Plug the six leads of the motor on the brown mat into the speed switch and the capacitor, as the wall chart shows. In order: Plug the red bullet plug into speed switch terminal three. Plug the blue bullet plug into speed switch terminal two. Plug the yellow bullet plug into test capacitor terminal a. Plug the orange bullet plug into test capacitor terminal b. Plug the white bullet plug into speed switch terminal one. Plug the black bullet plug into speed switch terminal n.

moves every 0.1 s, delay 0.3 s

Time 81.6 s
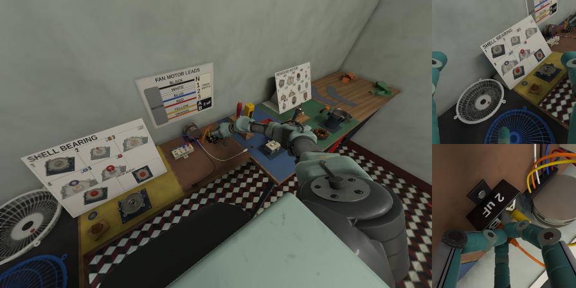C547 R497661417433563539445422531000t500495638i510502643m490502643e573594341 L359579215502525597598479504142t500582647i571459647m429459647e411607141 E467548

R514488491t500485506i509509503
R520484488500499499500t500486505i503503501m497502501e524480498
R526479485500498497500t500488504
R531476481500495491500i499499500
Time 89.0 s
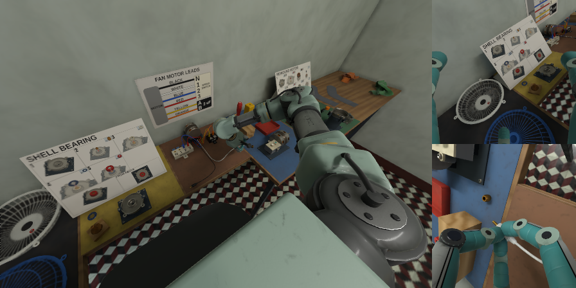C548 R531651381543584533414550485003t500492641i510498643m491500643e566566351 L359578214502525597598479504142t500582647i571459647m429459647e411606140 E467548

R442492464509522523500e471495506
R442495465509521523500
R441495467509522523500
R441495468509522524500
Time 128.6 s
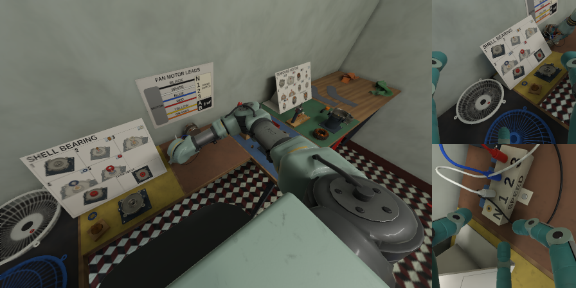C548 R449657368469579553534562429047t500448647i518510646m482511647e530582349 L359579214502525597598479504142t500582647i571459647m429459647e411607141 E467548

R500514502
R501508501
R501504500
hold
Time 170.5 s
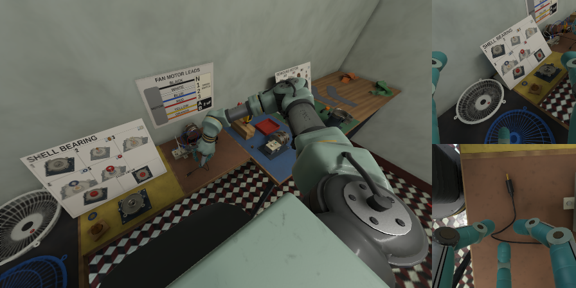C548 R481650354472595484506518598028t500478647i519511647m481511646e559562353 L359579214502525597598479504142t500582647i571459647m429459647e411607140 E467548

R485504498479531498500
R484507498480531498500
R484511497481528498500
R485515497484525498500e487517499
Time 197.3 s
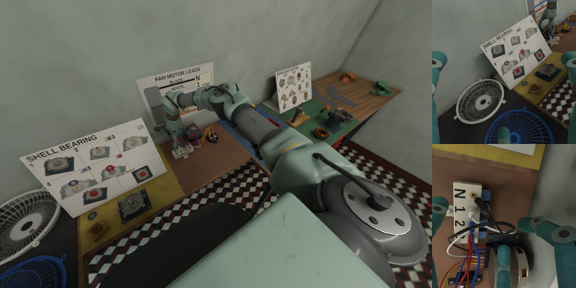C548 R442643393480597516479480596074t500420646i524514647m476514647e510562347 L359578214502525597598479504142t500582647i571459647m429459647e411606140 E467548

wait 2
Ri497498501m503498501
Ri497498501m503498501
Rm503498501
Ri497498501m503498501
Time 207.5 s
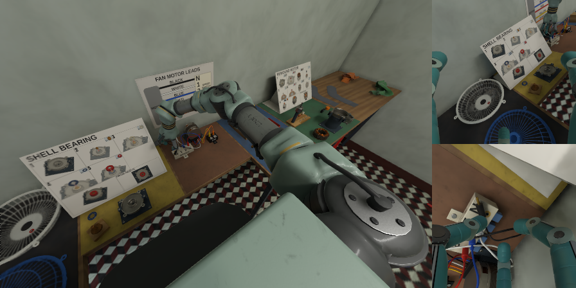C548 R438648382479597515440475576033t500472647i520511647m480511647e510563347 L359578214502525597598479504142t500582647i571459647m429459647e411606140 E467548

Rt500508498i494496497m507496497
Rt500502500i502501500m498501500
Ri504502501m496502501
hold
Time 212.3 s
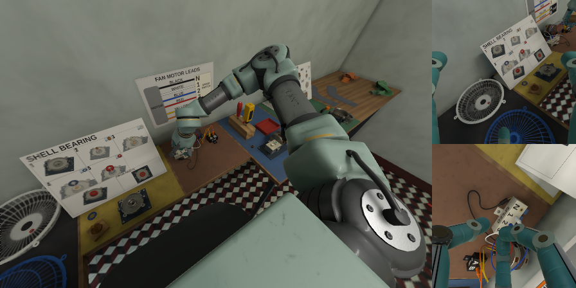C548 R461630358472592526443462573011t500472646i504500642m492503645e539541353 L359578214502525597598479504142t500582647i571459647m429459647e411606140 E467548

R502498500487524509500m498501501
R502499500485529511500
R502499501483532512500
R502500501483533513500
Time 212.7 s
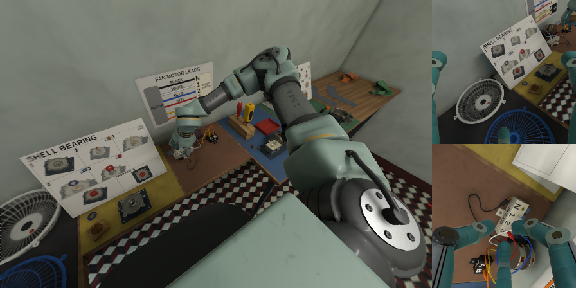C548 R461630358471593523456466583026t500479646i518510646m482511646e541543353 L359578214502525597598479504142t500582647i571459647m429459647e411606141 E467548

R501500501482533513500e517519501
R501501501483533513500
R500501502482534513500
R500502502482534513500
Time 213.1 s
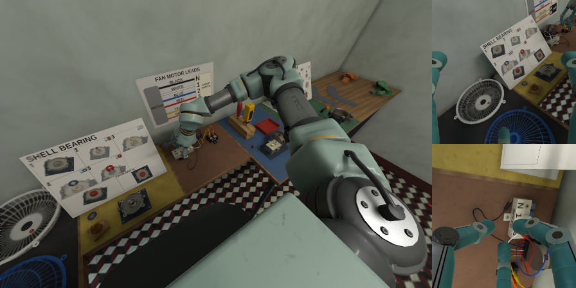C548 R461630358466593517491479597027t500479647i519510647m482511647e547550354 L359578214502525597598479504142t500582647i571459647m429459647e411606140 E467548

R500503503482534513500
R499504503482533513500
R498504504483533513500
R498505505483533513500
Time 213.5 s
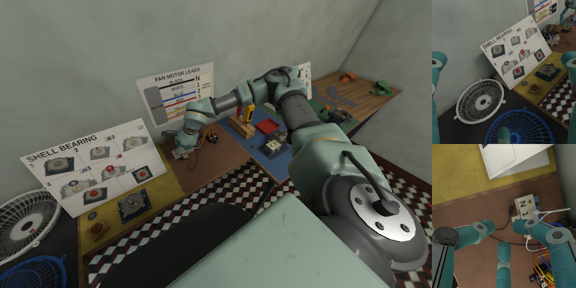C548 R461631359459590513529500596027t500479647i519510647m482511647e553556354 L359578214502525597598479504142t500582647i571459647m429459647e411606140 E467548

R498506506483534512500
R497508506482534513500
R496510506482534513500
R496512507482534513500
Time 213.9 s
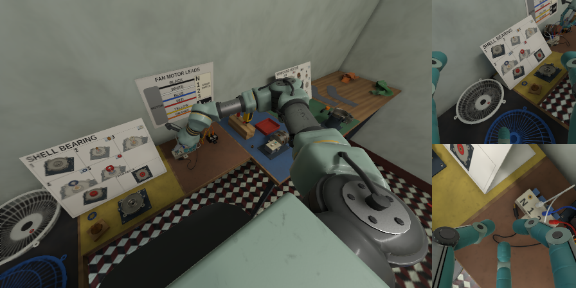C548 R459632360451586512560523577027t500479647i519510647m482511647e557564353 L359578214502525597598479504142t500582647i571459647m429459647e411606140 E467548

R496513508483533513500
R495515508483533513500
R495517508483533513500
R494521509483533513500e498533491
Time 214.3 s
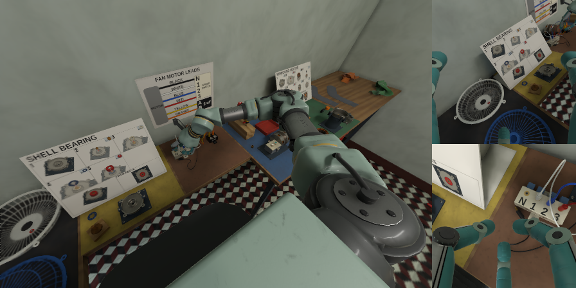C548 R458636363445582515578545543027t500479647i519510647m482511647e559574351 L359578214502525597598479504142t500582647i571459647m429459647e411606140 E467548

R494525510483533512500
R494529511485530511500
R494532510487526510500
R494532509490519507500
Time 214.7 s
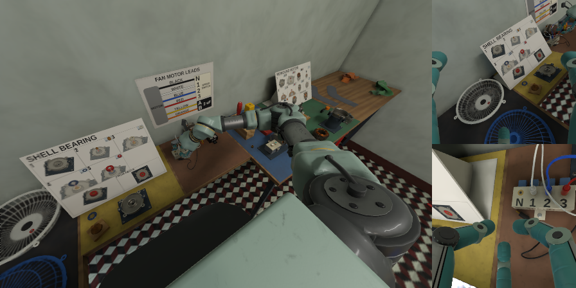C548 R455642366440577521579561504027t500479647i519510647m482511647e560584348 L359578214502525597598479504142t500582647i571459647m429459647e411606140 E467548

R496530507493512505500
R498520505497507503500
R500511502
hold
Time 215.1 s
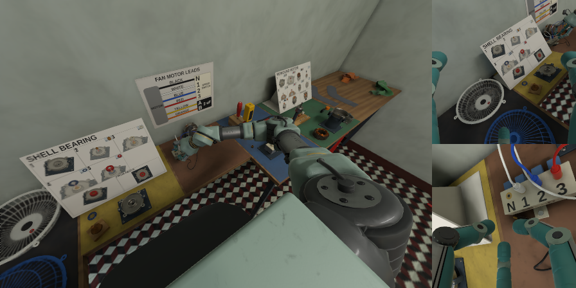C548 R453652369439575526570566473027t500479647i519510647m482511647e557594345 L359578214502525597598479504142t500582647i571459647m429459647e411606140 E467548

R501499499500500500500
hold
hold
R501499500t500498500
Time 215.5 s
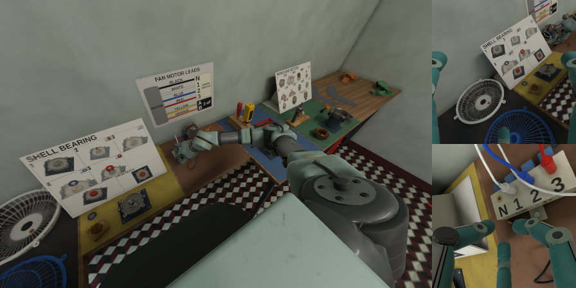C548 R452656370439574528568567469027t500479647i519510647m482511647e557597343 L359578214502525597598479504142t500582647i571459647m429459647e411606140 E467548

Rt500494500
Rt500493501
Rt500492501
Rt500492501
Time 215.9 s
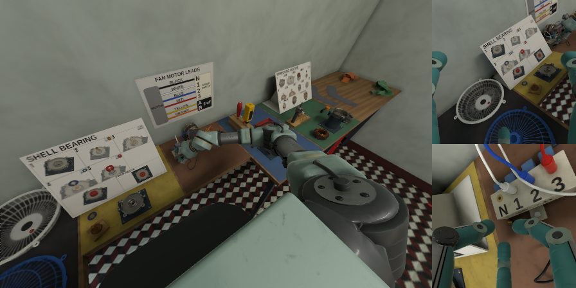C548 R452656370439575527568567469028t500477647i519510647m482511647e556597344 L359578214502525597598479504142t500582647i571459647m429459647e411606140 E467548

Rt500492501
Rt500492500
Rt500493500
Rt500493500
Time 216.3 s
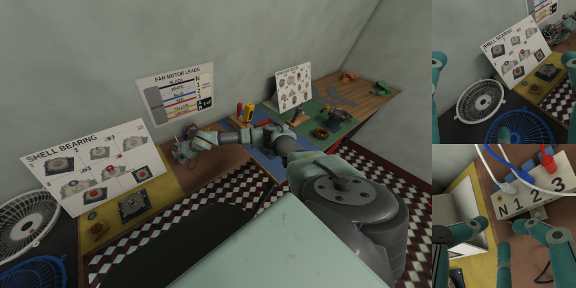C548 R452656370439575527568567470035t500467648i519510647m482511647e556597344 L359578214502525597598479504142t500582647i571459647m429459647e411606140 E467548

Rt500492500
Rt500492500
Rt500493499
Rt500493499
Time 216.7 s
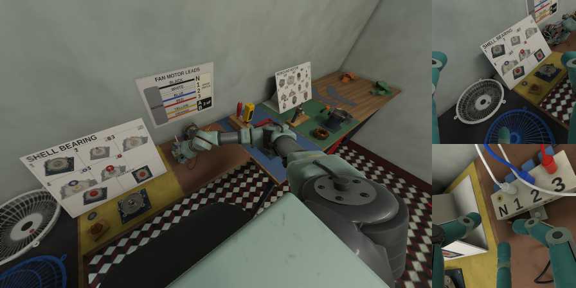C548 R452656370439575527568567470041t500458648i519510647m482511647e556597344 L359578214502525597598479504142t500582647i571459647m429459647e411606140 E467548

Rt500495499
hold
hold
hold
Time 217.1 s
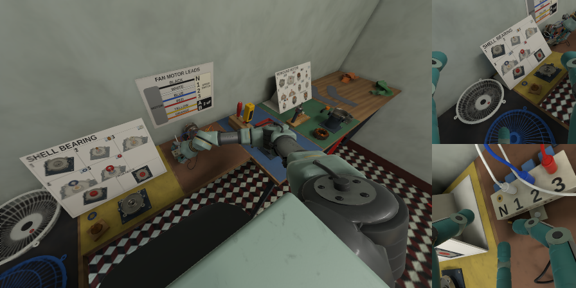C548 R452656370439575527568567470046t500449647i519510647m482511647e556597344 L359578214502525597598479504142t500582647i571459647m429459647e411606140 E467548

R501499500
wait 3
R496507500
R492515500
R490521500
R492521501
R496518502
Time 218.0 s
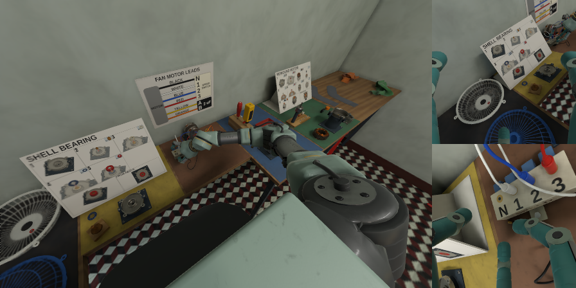C548 R452657370439574527568567470047t500448647i519510647m482511647e555598343 L359578214502525597598479504142t500582647i571459647m429459647e411606141 E467548

R499515502
R501510500
R502506498
R503503496
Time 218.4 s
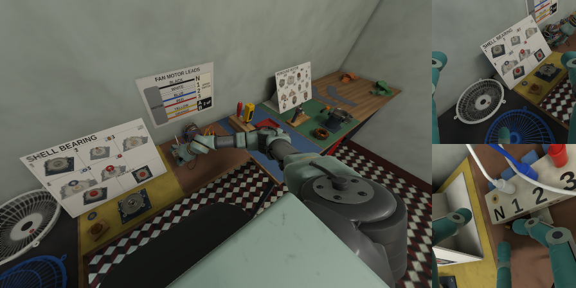C548 R449664371439575527568567469047t500448647i519510647m482511647e552601342 L359578214502525597598479504142t500582647i571459647m429459647e411606140 E467548

R504501494
R505500492
R506499491
R506498491
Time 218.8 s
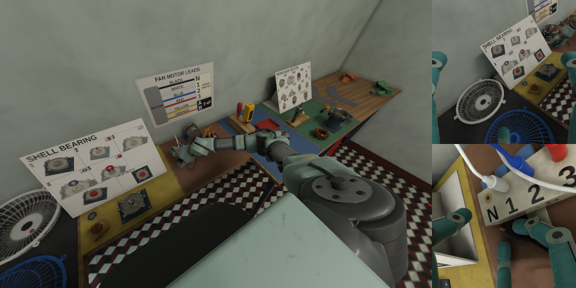C548 R449666370439575527568567470047t500448647i519510647m482511647e552603341 L359578214502525597598479504142t500582647i571459647m429459647e411606140 E467548

R506499491
R504499492
R504499493
hold
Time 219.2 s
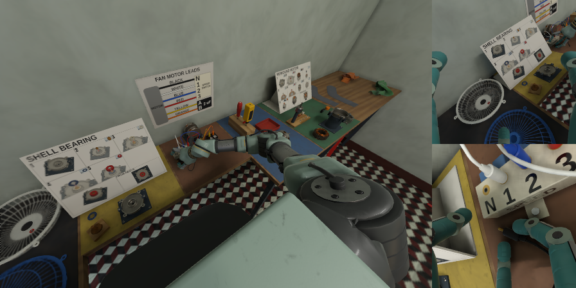C548 R450666368439574527568567470047t500448647i519510647m482511647e554604340 L359578214502525597598479504142t500582647i571459647m429459647e411606141 E467548

hold
hold
hold
R501498500500495500500t500508500e499492505
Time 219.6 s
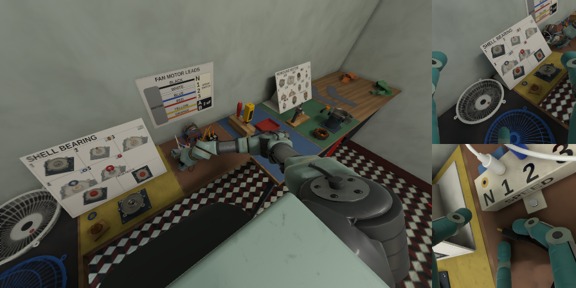C548 R451667366439575527568567470047t500448647i519510647m482511647e555604340 L359578214502525597598479504142t500582647i571459647m429459647e411606141 E467548

R502498500500489500500t500512500e500485509
R503498501500483500500t500512500
R504498501500479500500t500512500
R504498502500477501500t500512500
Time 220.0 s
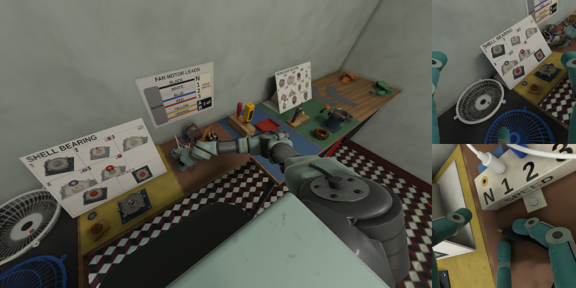C548 R451667366439575526569567471045t500452647i519510647m482511647e555602341 L359578214502525597598479504142t500582647i571459647m429459647e411606141 E467548

R504498502500477501500t500512500
R503499502500478501500t500512500
R503499502500480500500t500503499i496498498m504498498
R502500501500485500500t500510496i482490492m518490492
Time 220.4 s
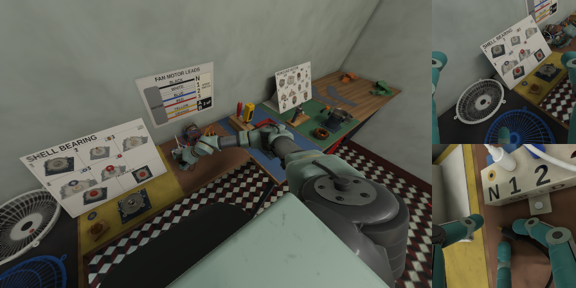C548 R452666365434575511574567487034t500467647i519510647m482511647e554595345 L359578214502525597598479504142t500582647i571459647m429459647e411606140 E467548

R501501500t500502499i497499499m502499499
R501505498t500511497i491495495m508495496
R501508498t500500502i509506503m492506503
Ri510507504m492505503
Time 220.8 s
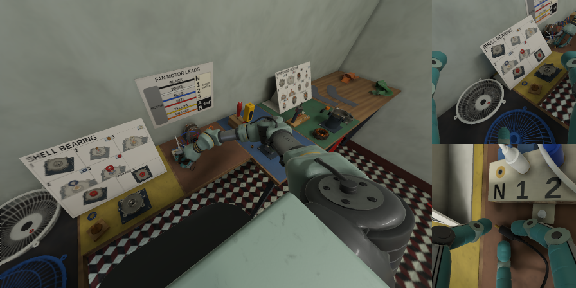C548 R452667366434575498575566503015t500478645i511506644m489506644e552592346 L359578214502525597598479504142t500582647i571459647m429459647e411606140 E467548

Ri512510505m490507504
Ri509509504m491507504
R502504499i510510504m490508504
Ri510510504m490508504
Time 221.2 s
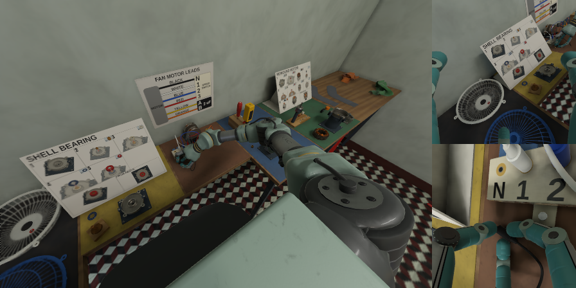C548 R452668366433574497574567504018t500480646i514506644m487506644e551593346 L359578214502525597598479504142t500582647i571459647m429459647e411606141 E467548

Ri511511505m489509505
Ri512511505m489509505
Ri512512505m488510505
Ri513512505m487510505
